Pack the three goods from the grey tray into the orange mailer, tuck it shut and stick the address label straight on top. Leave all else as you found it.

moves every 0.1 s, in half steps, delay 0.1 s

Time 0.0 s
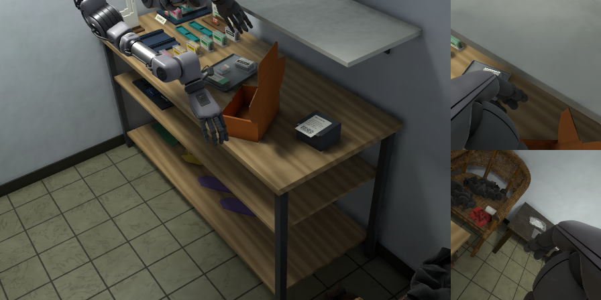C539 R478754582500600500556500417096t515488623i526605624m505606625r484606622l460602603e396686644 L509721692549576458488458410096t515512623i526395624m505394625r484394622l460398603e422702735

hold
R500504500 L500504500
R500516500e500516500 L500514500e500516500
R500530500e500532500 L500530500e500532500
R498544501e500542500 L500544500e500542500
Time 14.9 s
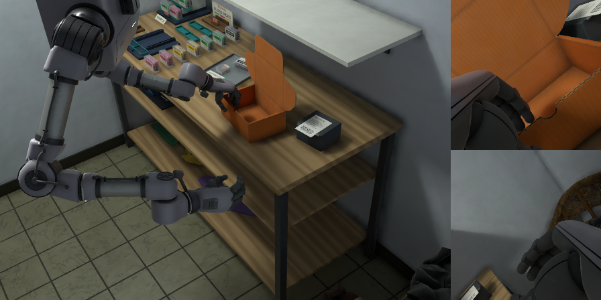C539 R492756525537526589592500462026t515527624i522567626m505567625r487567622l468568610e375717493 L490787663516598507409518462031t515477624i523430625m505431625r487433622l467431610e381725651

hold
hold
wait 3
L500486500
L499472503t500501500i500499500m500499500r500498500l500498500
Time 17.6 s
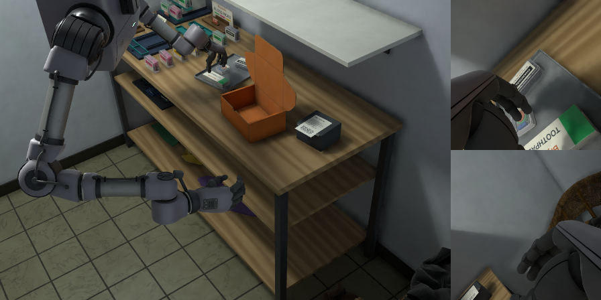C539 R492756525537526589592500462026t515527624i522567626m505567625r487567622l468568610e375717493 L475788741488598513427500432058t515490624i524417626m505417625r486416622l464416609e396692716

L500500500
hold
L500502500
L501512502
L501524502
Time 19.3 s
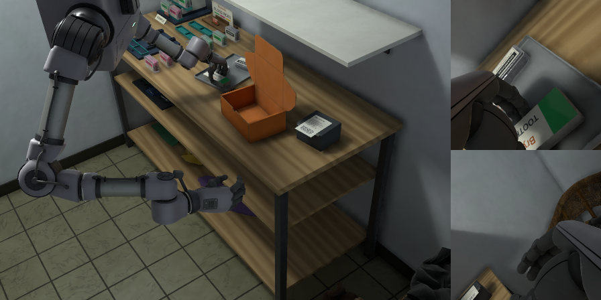C539 R492756525537526589592500462026t515527624i522567626m505567625r487567622l468568610e375717493 L475802742488598513426500432042t515483625i523426626m505426626r487426622l467428609e397707705

L497500497t501487498i500505499m500502499r500502499
Lt501484498i500506499m500503499
Li500507499
L500500500t500485497i499508498m500505499r500502500l500501500
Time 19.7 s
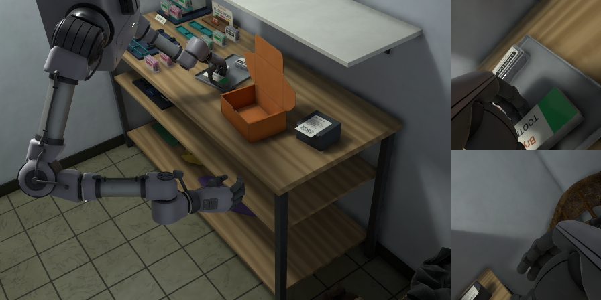C539 R492756525537526589592500462026t515527624i522567626m505567625r487567622l468568610e375717493 L475802741488598513426500432040t516481624i523426626m505426625r487427622l467430609e397707705

hold
hold
L500484500
L501468497
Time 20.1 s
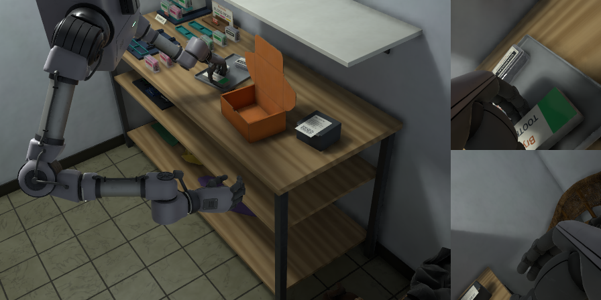C539 R492756525537526589592500462026t515527624i522567626m505567625r487567622l468568610e375717493 L475802741488598513426500432040t515481624i523426625m505426625r487426622l467431609e397706706

L505460485500502500500
L510458466500504500500
L518454437500506500500
L524448415500508500500
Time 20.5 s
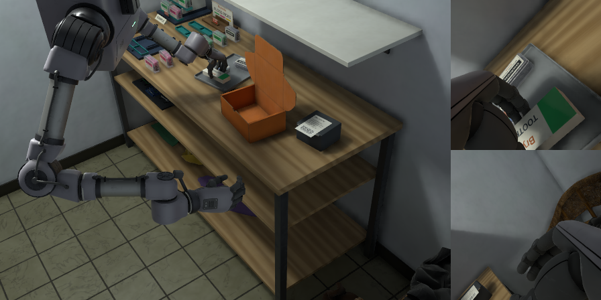C539 R492756525537526589592500462026t515527624i522567626m505567625r487567622l468568610e375717493 L476793736489598513425500434040t515481624i523426625m505426625r487426622l467431609e394700710

L527448405500510500500
L526448403501510502500
L530450402501510502500
L534454400498512501500
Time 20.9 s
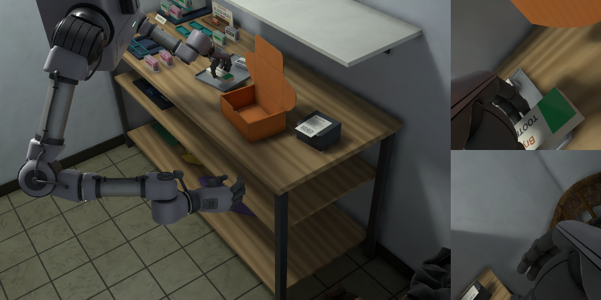C539 R492756525537526589592500462026t515527624i522567626m505567625r487567622l468568610e375717493 L482782717489598515421501439040t515481624i523426625m505426625r487426622l467431609e392704705

L538460401498512501500
L544466401500512500500
L552478398498510501500
L555490401498508501500
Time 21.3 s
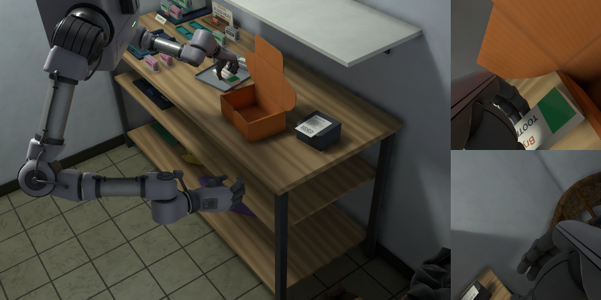C539 R492756525537526589592500462026t515527624i522567626m505567625r487567622l468568610e375717493 L490774696490598516416500446040t515481624i523426625m505426625r487426622l467431609e394721684

L559498405500508500500
L560504407500508500500
L564508406497508499500
L561510411497506499500
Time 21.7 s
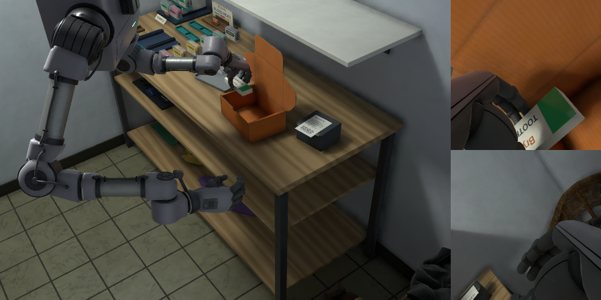C539 R492756525537526589592500462026t515527624i522567626m505567625r487567622l468568610e375717493 L502774676491598516413500451040t515481624i523426625m505426625r487426622l467431609e406733655

L546512437499506498500t502485497i500507499r500503499
L529512458
L513508480500502500500
hold
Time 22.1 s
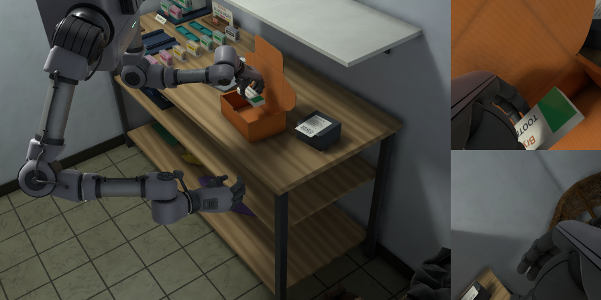C539 R492756525537526589592500462026t515527624i522567626m505567625r487567622l468568610e375717493 L511776663492598515411500454040t516481624i523426625m505426625r487427622l467431609e412734643

hold
hold
hold
hold
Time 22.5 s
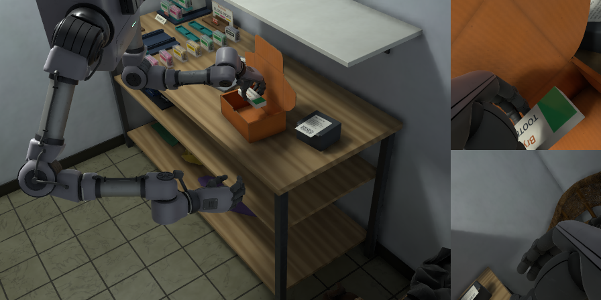C539 R492756525537526589592500462026t515527624i522567626m505567625r487567622l468568610e375717493 L511776663492598515411500454040t516481624i523426625m505426625r487427622l467431609e412734643

L500514500
L501532502
L501554502
L500566500500502500500
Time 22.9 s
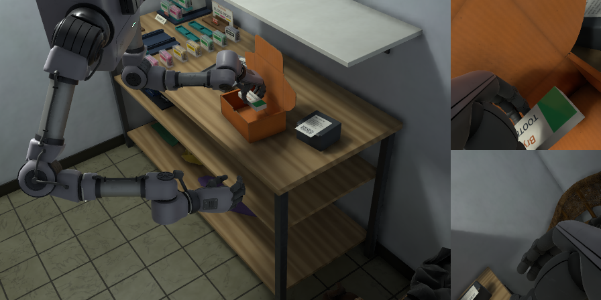C539 R492756525537526589592500462026t515527624i522567626m505567625r487567622l468568610e375717493 L512782663492598515411500454040t516481624i523426625m505426625r487427622l467431609e412734644

L500570500
L500570500t500486497i500508499
L500556500
L500542500
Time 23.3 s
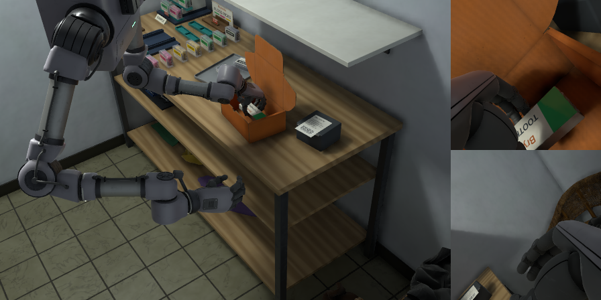C539 R492756525537526589592500462026t515527624i522567626m505567625r487567622l468568610e375717493 L511796663492598515411500454040t516481624i523426625m505426625r487427622l467431609e414734645

L500530500
L500524500t500489498i500506499m500503499r500501500
L500514500t500496500i500502500m500501500
L500508500t500501500i500499500m500499500r500499500
